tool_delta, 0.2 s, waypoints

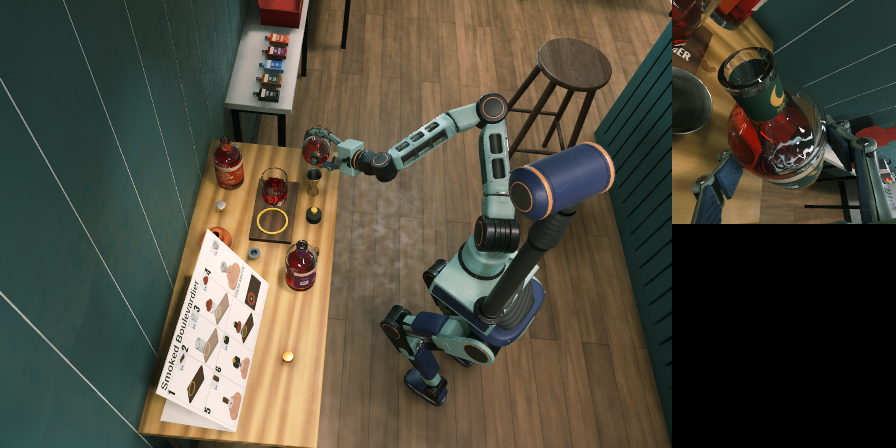R 41 1379 1186, -69 42 59, -16 -88 44, 88. Base. Camera 2330, 6 84 54, 100 -7 0

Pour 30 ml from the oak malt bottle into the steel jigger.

R498497501499501494490 B500499500
